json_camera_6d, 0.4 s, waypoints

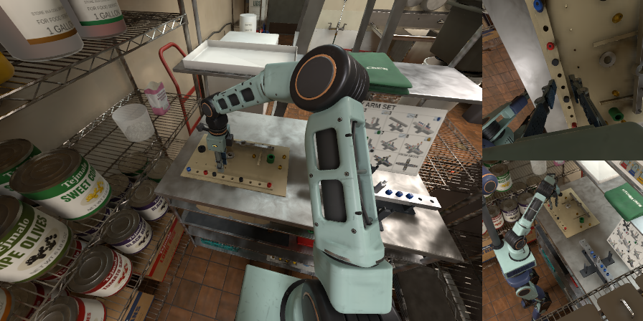R -80 16 762, 0 67 75, 23 -73 65, 34. Base. Camera 678, 0 -66 -75
{"arm": {"position": [-0.080, 0.016, 0.762], "rotation": [-0.973, -0.170, 0.155, 0.231, -0.725, 0.649], "gripper": 0.034}, "base": [0.000, 0.000, 0.000]}

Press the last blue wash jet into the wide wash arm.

{"arm": {"position": [-0.243, -0.001, 0.788], "rotation": [-0.973, -0.172, 0.151, 0.229, -0.729, 0.645], "gripper": 0.034}, "base": [0.000, 0.000, 0.000]}
